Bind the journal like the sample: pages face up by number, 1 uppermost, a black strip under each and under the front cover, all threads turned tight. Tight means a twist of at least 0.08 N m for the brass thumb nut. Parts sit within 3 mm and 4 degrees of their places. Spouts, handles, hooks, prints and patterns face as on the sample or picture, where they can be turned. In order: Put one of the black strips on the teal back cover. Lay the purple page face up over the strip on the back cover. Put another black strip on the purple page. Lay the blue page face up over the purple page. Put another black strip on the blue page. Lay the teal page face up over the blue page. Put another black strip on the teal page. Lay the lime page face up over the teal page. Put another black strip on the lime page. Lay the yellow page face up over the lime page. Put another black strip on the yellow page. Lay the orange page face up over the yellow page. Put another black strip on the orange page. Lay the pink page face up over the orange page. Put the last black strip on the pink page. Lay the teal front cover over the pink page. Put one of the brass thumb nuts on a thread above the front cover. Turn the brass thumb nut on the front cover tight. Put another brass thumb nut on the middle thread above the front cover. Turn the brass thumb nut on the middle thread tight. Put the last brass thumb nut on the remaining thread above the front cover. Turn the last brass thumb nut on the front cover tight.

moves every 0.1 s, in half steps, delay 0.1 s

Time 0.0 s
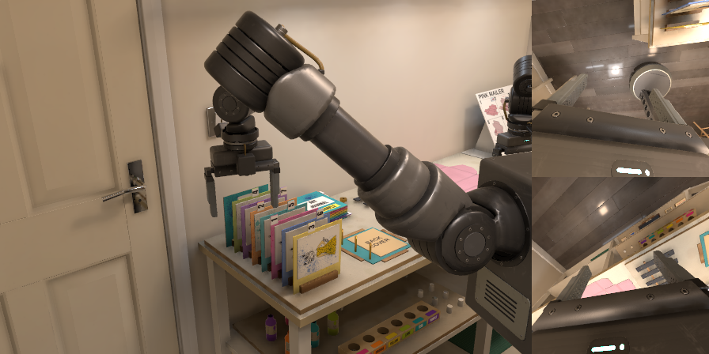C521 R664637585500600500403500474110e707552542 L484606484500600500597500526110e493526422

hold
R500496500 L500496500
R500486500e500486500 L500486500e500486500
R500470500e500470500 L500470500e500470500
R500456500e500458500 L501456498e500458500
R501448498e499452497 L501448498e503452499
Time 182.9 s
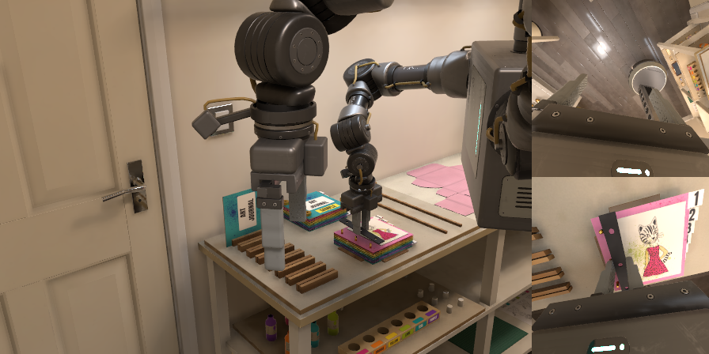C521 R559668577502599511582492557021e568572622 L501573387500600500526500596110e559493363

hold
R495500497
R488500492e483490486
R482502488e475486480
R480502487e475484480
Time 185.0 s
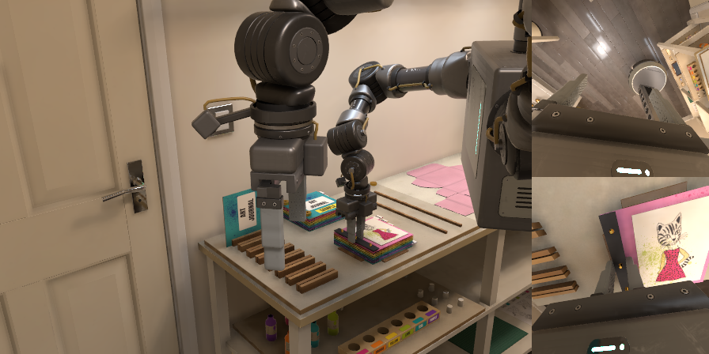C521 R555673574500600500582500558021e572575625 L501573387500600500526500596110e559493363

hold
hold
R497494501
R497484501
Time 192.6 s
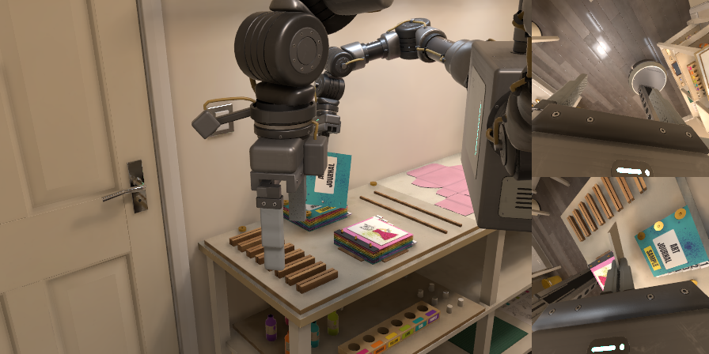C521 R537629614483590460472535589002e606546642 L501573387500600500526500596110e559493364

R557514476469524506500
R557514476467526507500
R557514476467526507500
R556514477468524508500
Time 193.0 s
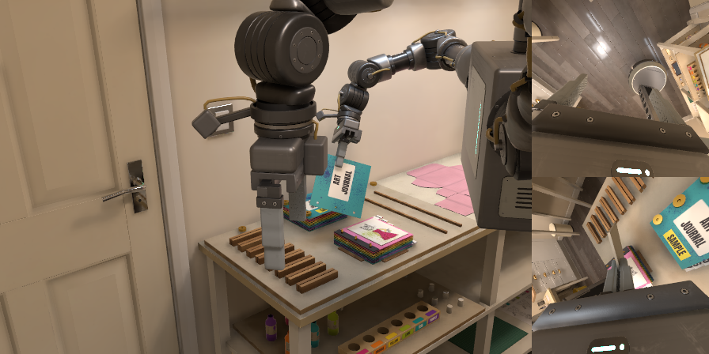C521 R549632609471578445486554583002e627555645 L501573387500600500526500596110e559493364

R552518477468524508500
R546524478468524508500
R539532478467526507500
R533536479467526507500
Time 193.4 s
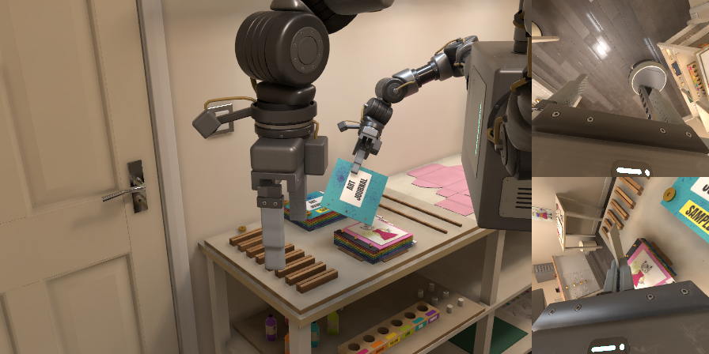C521 R559636605456562435496570571002e645561643 L501573387500600500526500596110e559493364

R529538481468526508500
R528538483468524508500
R530538484468524508500
R530538484468526508500
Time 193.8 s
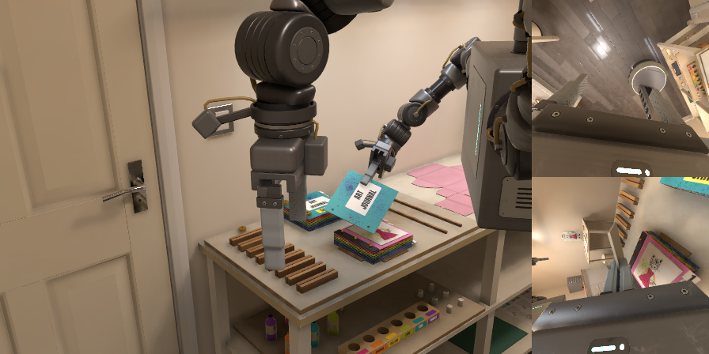C521 R565644601442544432503585553002e651563641 L501573387500600500526500596110e559493364

R530536484468526508500e462530506 Le500498500
R529536486468526508500e457550503
R531542482466528508500e461572498
R535544480463528509500e466596489
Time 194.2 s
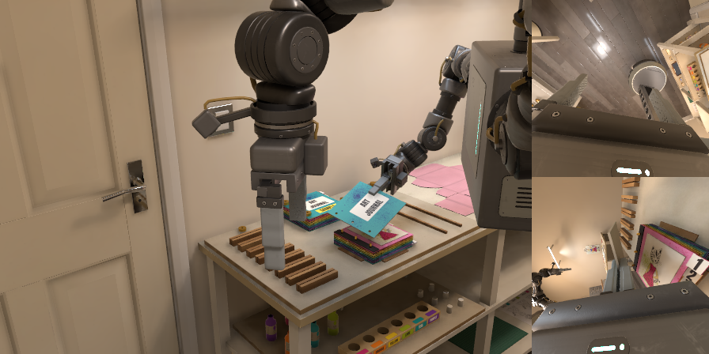C521 R570651598429528435507594534002e645567642 L501573387500600500526500596110e559493364

R533542483468524508500
R525538488477518506500
R511532495488510504500
R505530496
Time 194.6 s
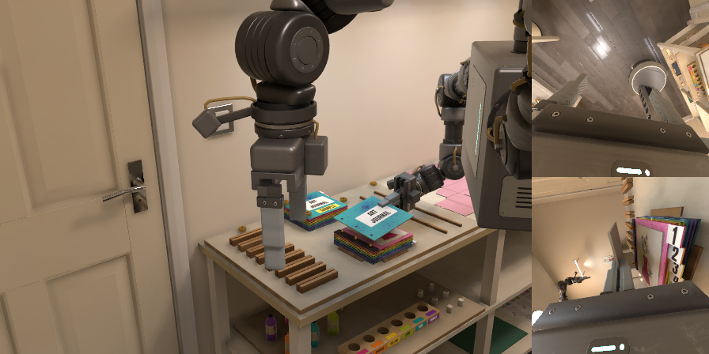C521 R576659595419513442506599514002e639585640 L501573387500600500526500596110e559493364

R501520498500502500500
R500512500500502500500e506512494
Re509504497
hold
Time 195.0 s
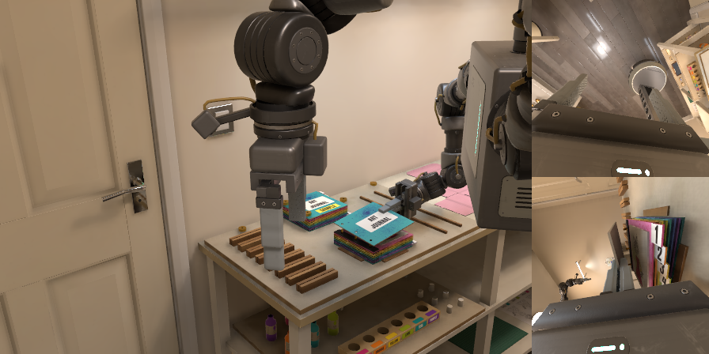C521 R576663595418512444506599513002e639591638 L501573387500600500526500596110e559493364

hold
hold
hold
hold
R498500499
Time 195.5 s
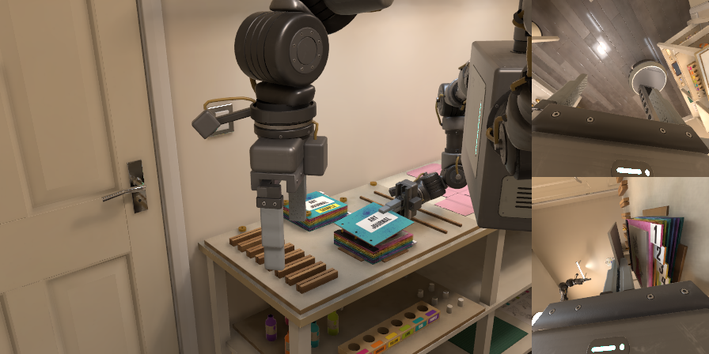C521 R576663595418512444506599513002e639591637 L501573387500600500526500596110e559493364

R498502499
R498506499
R500508500
R500510500
R500512500
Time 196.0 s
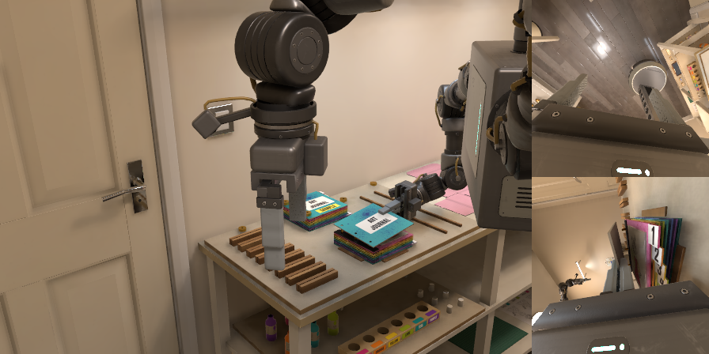C521 R576664595418512444506599513002e639593637 L501573387500600500526500596110e559493364

R500514500498502496500
R500512500493502493500
R500510500493500493500
R500506500494500494500
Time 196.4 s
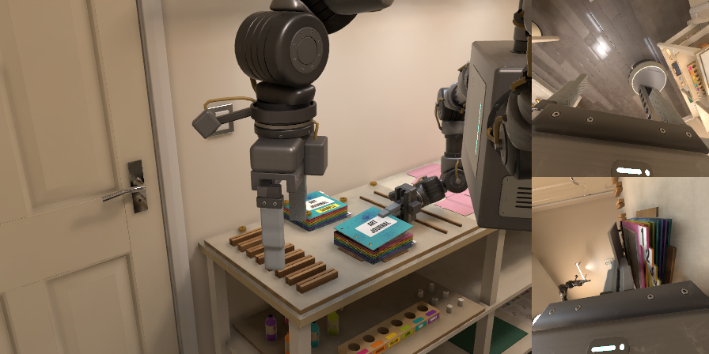C521 R576667595418513444508599510002e639595636 L501573387500600500526500596110e559493364

hold
hold
hold
R500500500500500500512
hold
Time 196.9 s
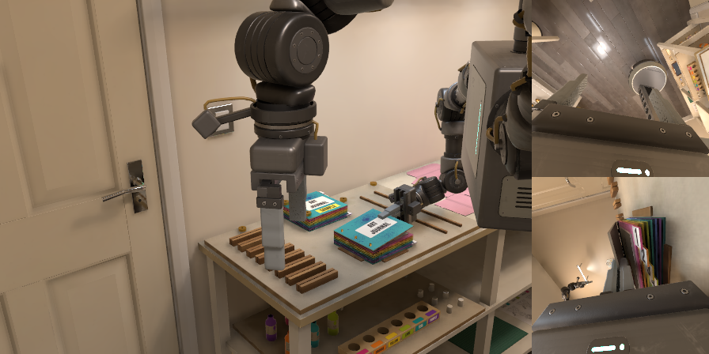C521 R576668595419514444511599508002e639595636 L501573387500600500526500596110e559493364

hold
hold
R502500501
R508500506
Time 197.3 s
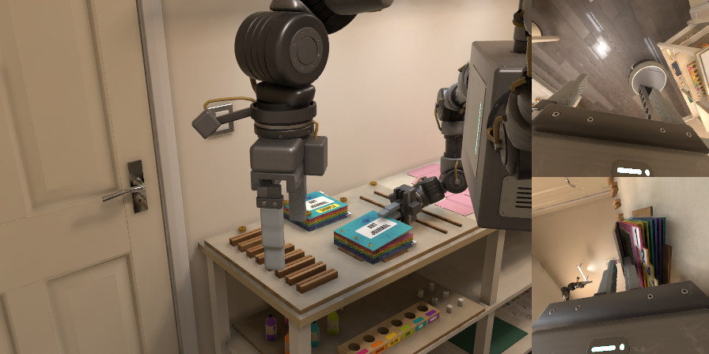C521 R576668595419514444511599508014e639595636 L501573387500600500526500596110e559493364

R517500511
R528500519
R535498523
R540498527e529498496
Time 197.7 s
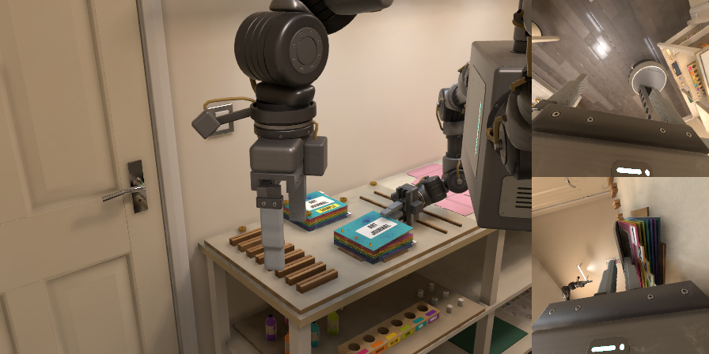C521 R579668597419514444511599508014e640595636 L501573387500600500526500596110e559493364

R539494528e534492496
R537486527503498499500e531480501
R525478527507494497500e524464511
R513476528512490496500
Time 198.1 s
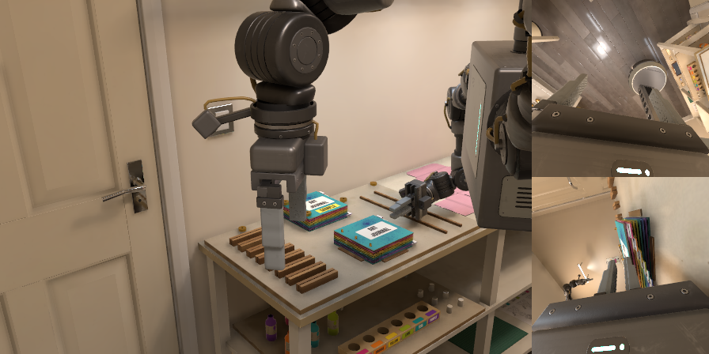C521 R587666603419514443511599509014e646593636 L501573387500600500526500596110e559493364

R500478532519486496523
R488484533526480493500
R482492534530476491500
R482494534532474492500
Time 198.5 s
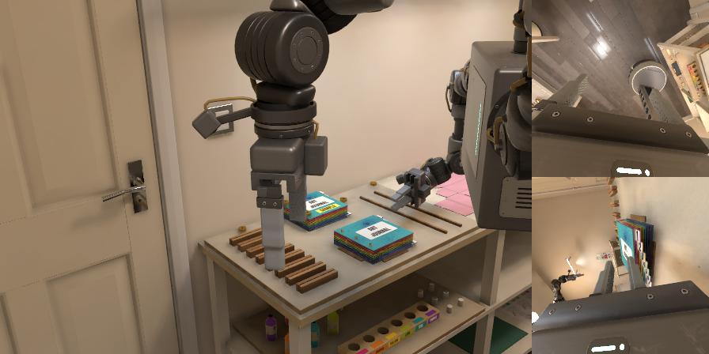C521 R587662609425525438513597523031e647581640 L501573387500600500526500596110e559493364

R483494537532474492500
R483494537533476491500
R482496538533476491500
R483496537533476491500
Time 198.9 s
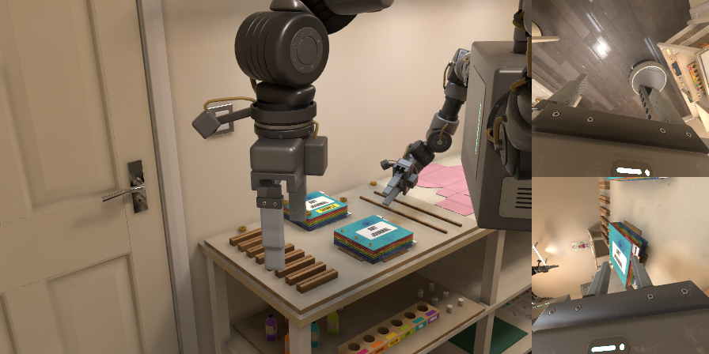C521 R583661616438542434512588546037e648568642 L501573387500600500526500596110e559493364

R482496538531474490500
R482496538531474490500
R482496538533474491500
R483496539533476491500
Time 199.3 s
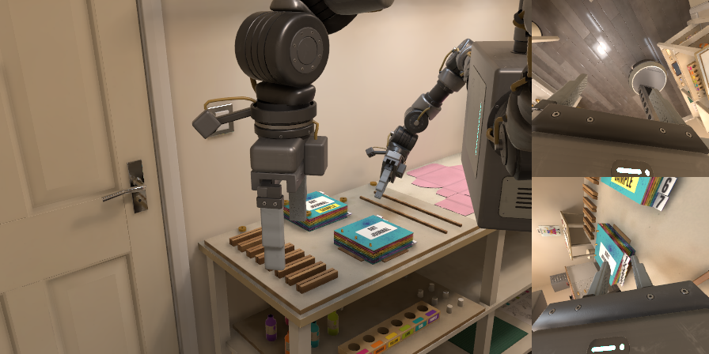C521 R579660624453560436507575566037e647564642 L501573387500600500526500596110e559493364

R482496541533476491500
R482500541531474490500
R480504544531474490500
R476508546533474491500
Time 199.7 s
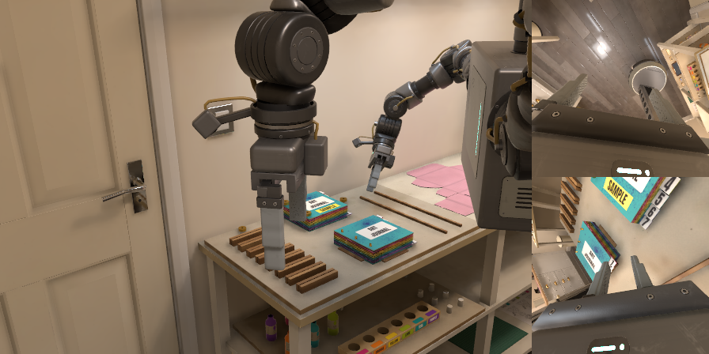C521 R576659633467577445498558582037e642565643 L501573387500600500526500596110e559493364

R475510548533476491500
R476510549533476491500
R475510551533476491500
R474510553533474491500
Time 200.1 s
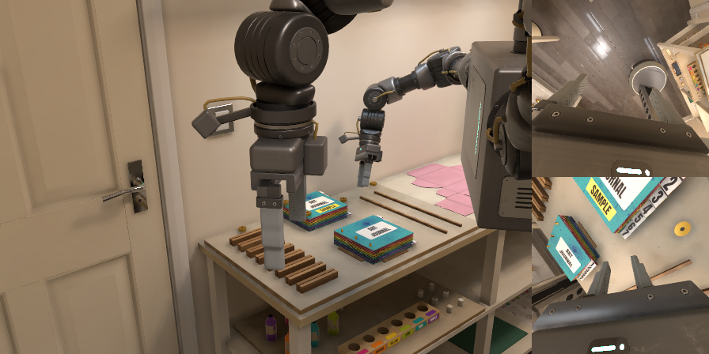C521 R571661643481589459485539591037e632569644 L501573387500600500526500596110e559493364

R474510553533476491500
R473510551533476491500
R474512550533476491500
R474512550532476492500
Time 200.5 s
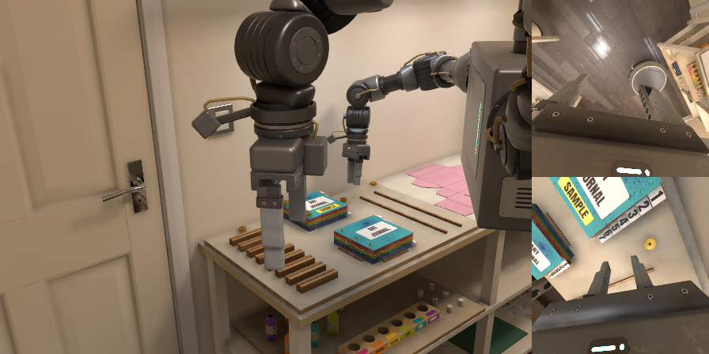C521 R565662653492597478471519594037e621571644 L501573387500600500526500596110e559493364

R477518545527480492500
R483528537522484493500
R487538523515490496500
R495546511508494498500
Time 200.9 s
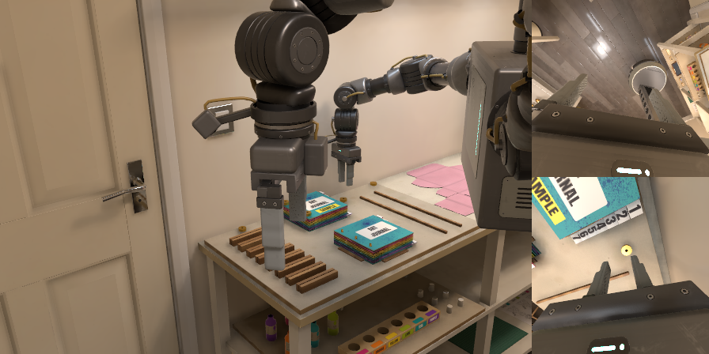C521 R560666662499600496457503590037e611573642 L501573387500600500526500596110e559493364

R499540504
R502528501
R500512500
R500504500
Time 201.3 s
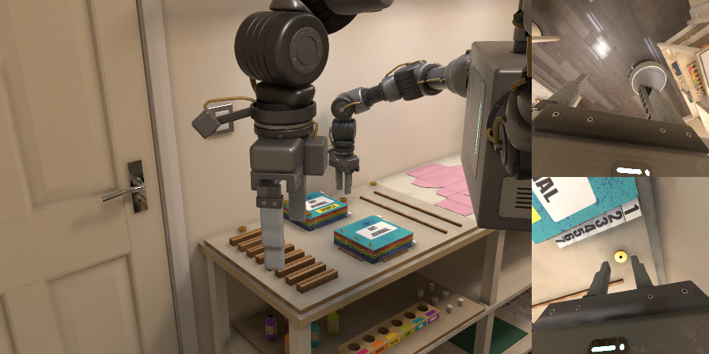C521 R560674664500600500455500589037e608577641 L501573387500600500526500596110e559493364

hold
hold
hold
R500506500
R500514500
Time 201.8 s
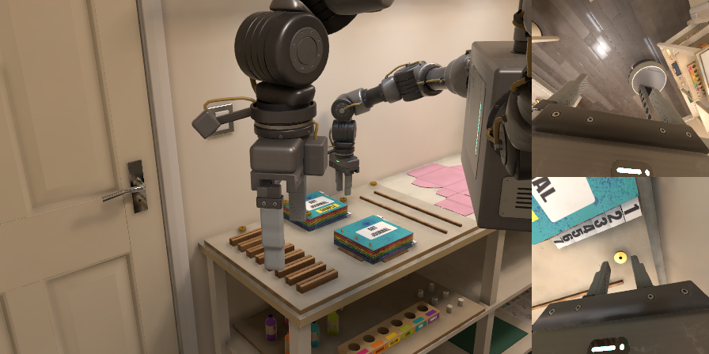C521 R560675664500600500455500589037e608577641 L501573387500600500526500596110e559493364

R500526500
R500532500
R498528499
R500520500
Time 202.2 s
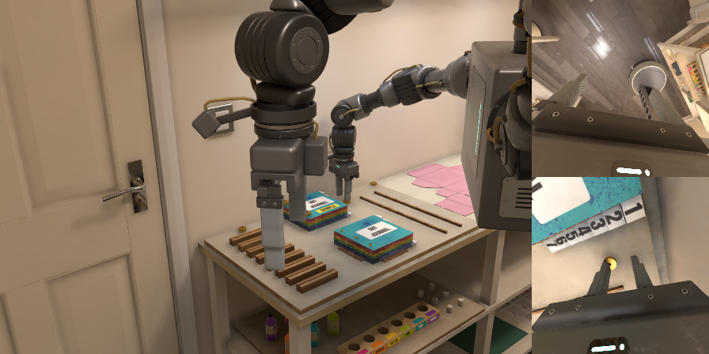C521 R560680664500600500455500589037e606580640 L501573387500600500526500596110e559493364

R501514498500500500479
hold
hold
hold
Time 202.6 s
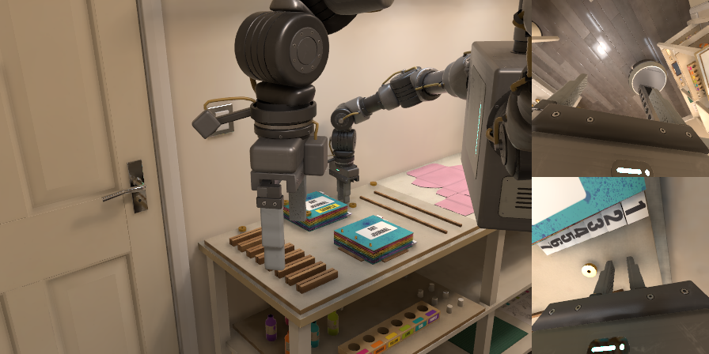C521 R560682664500600500455500589017e605581639 L501573387500600500526500596110e559493364

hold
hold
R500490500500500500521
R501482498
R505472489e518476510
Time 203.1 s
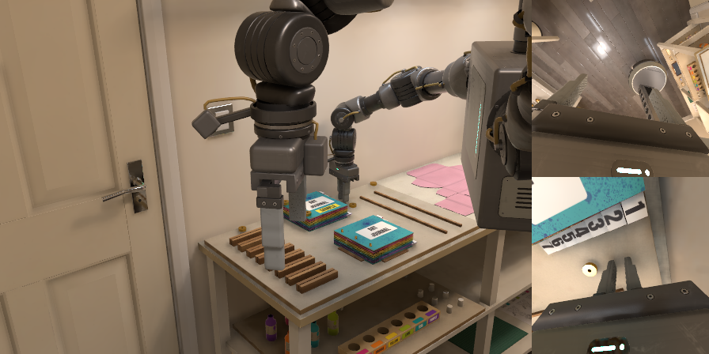C521 R560681664500600500455500589016e606581639 L501573387500600500526500596110e559493364

R511472476
R521480458
R526492447
R524500451500500500500
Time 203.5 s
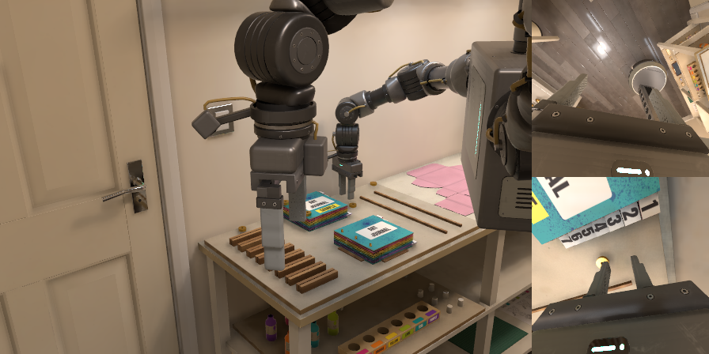C521 R563676658500600500455500589037e611577641 L501573387500600500526500596110e559493364

R516502465
R511502481
R503500492
hold
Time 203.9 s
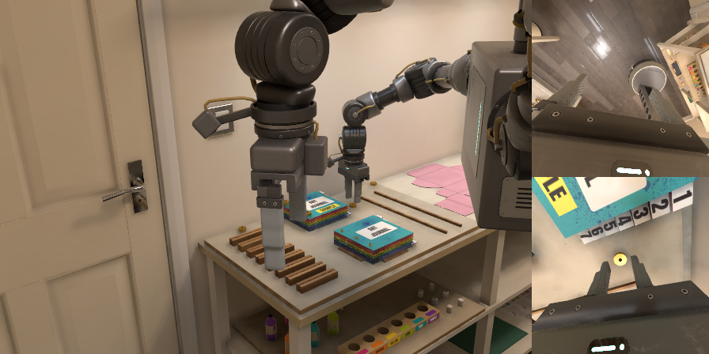C521 R566677652500600500455500589037e617576642 L501573387500600500526500596110e559493364

hold
R500506500
R500514500
R500522500
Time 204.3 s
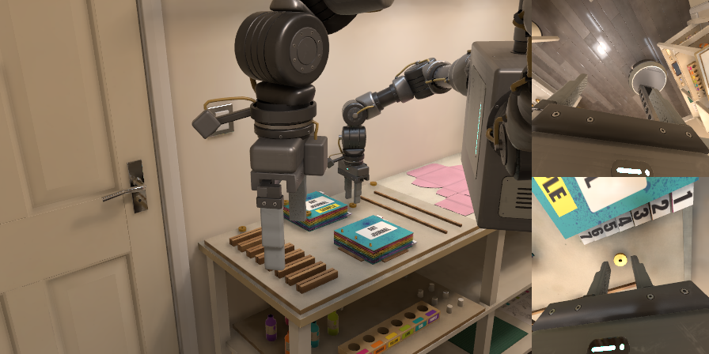C521 R566677652500600500455500589037e617576642 L501573387500600500526500596110e559493364

R500526500
R500520500
R500510500
hold
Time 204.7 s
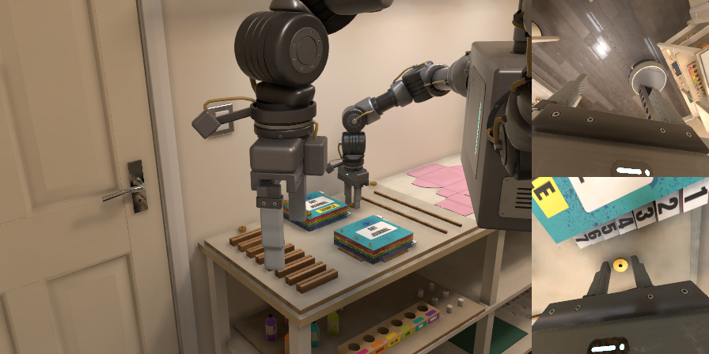C521 R565682652500600500455500589037e615578642 L501573387500600500526500596110e559493364

hold
R502500501500500500479
hold
hold
hold
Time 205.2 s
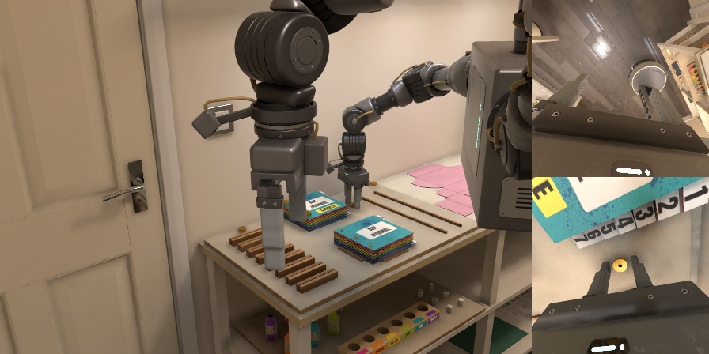C521 R566682652500600500455500589033e615578642 L501573387500600500526500596110e559493364

hold
hold
R500500500500500500493
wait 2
R500490500
R500476500
R500456500
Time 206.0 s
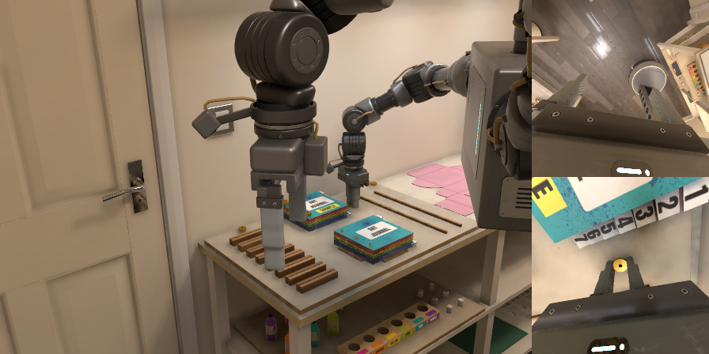C521 R566681652500600500455500589022e615578642 L501573387500600500526500596110e559493364

R499438497
R500432486500494500500
R500438471500488500500
R497454443500478500500
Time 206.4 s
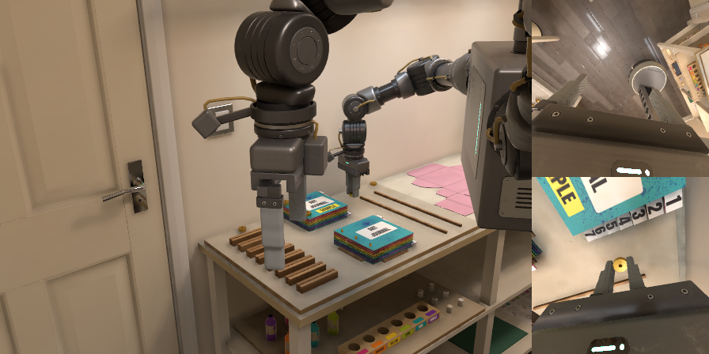C521 R566670651500600500454500589022e619573643 L501573387500600500526500596110e559493364

R496468420500470500500
R495482403498462499500
R497490397498460499500
R497496394498458499500
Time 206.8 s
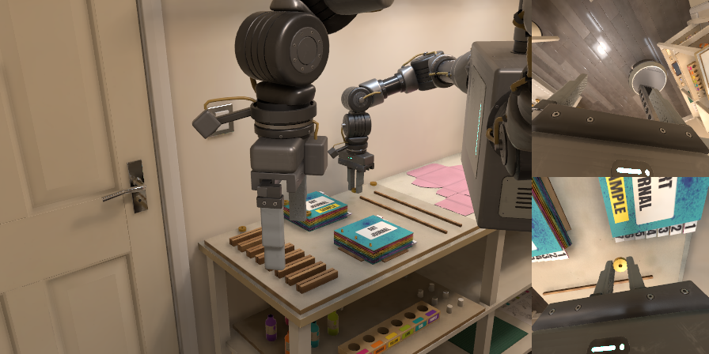C521 R565663636500600501437499578022e620571643 L501573387500600500526500596110e559493364

R497498394500458500500e463508494
R497500394500458500500e450502493
R497500397498460499500e439496490
R497500394498460499500e425494486
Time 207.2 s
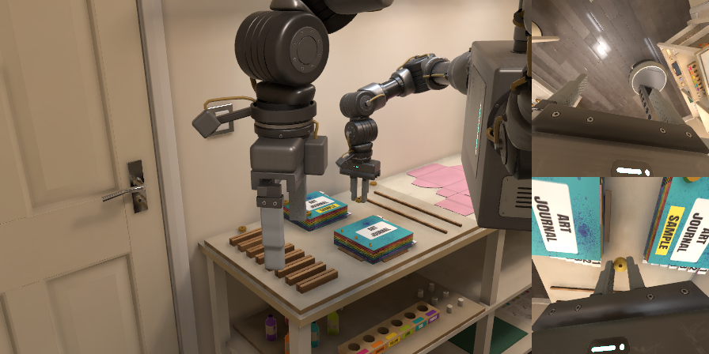C521 R564662615500600501417499556022e613572642 L501573387500600500526500596110e559492364

R495500396498460499500e414494478
R497500397500460500500e404490471
R497500397500460500500e393486462
R498500395500458500500e386492450
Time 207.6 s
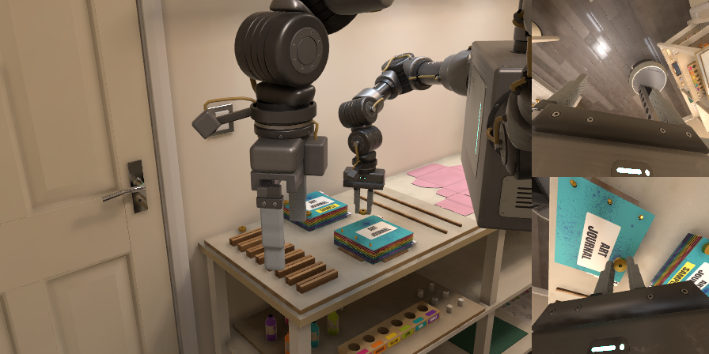C521 R564662593500600500405500530022e596571638 L501573387500600500526500596110e559493364

R497498397498458499500e390500441
R497498404498462499500e395496434
R497498418500468500500e405492434
R499500441500478500500e432496447
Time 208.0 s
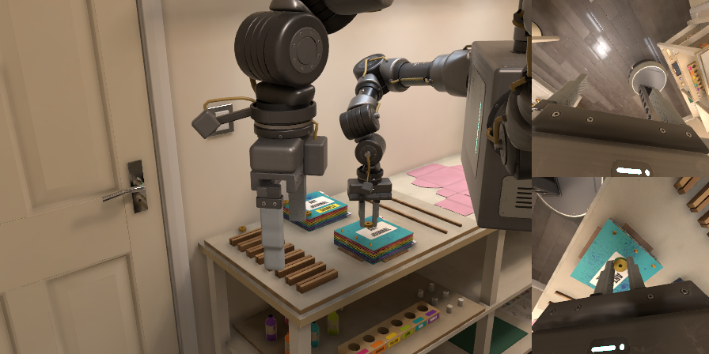C521 R563662572500600500400500501022e573569627 L501573387500600500526500596110e559492364

R500500464498484499500
R500500483498474499500
R501500496500456500500
R500500500500434500500
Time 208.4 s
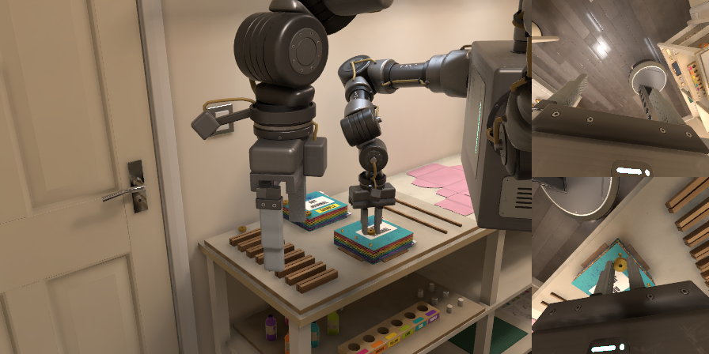C521 R563662563500600500401500484022e563569619 L501573387500600500526500596110e559493364

R500500500500418500500
R500500500500424500500
R500500500500444500500
R500500500500468500500
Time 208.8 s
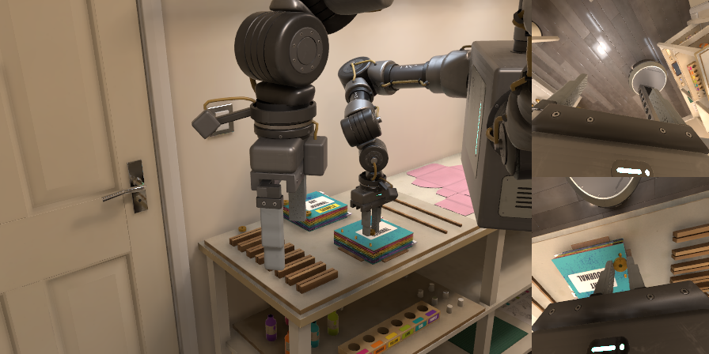C521 R563662563500600500421500438022e563570619 L501573387500600500526500596110e559493364

hold
hold
hold
R500508500500498500500
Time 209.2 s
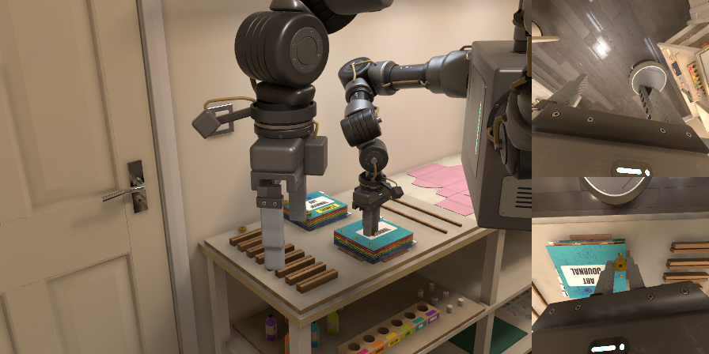C521 R563662563500600500431500428022e563570619 L501573387500600500526500596110e559493364

R502516501500494500500
R502522501500492500500e502512501
R502524501499492502500
R501522498500494500500
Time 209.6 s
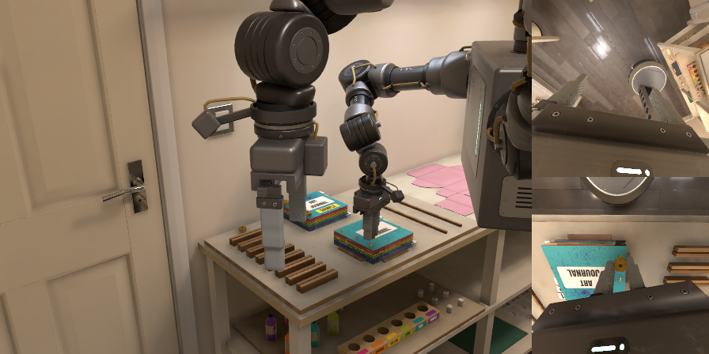C521 R563666563500600500434500425022e564572619 L501573387500600500526500596110e559493364

R501518498
R498514499
R500512500
R500508500
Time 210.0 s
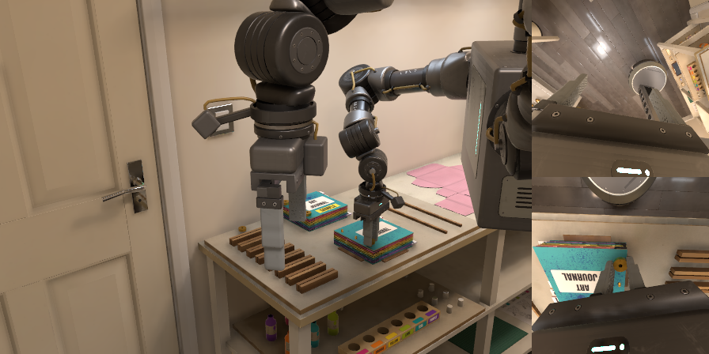C521 R563669563500600500435500424022e564575619 L501573387500600500526500596110e559493364

R502504501
hold
hold
R500504500500526500500
R500504500500554500500
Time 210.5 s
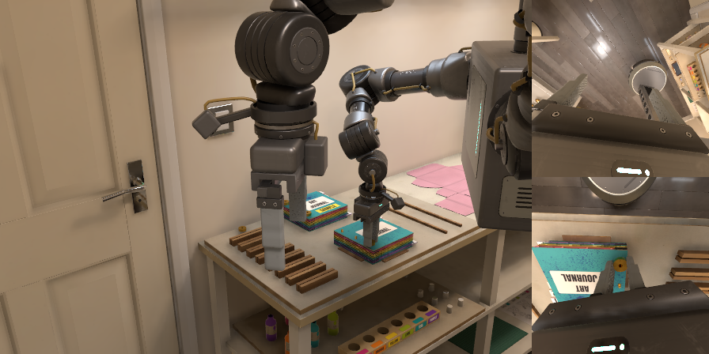C521 R563670563500600500435500424022e564576619 L501573387500600500526500596110e559493364

R500504500499586502500
R500504500499606502500e503504502
R500504500500616500500
R502504501500620500500
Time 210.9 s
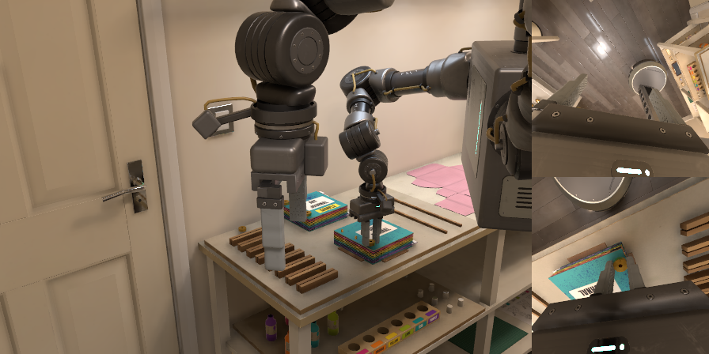C521 R563670563500600500406500467022e565577619 L501573387500600500526500596110e559493364

R502504501500622500500e501500503
R502504501500620500500
R502504501500620500500
R502504501500618500500
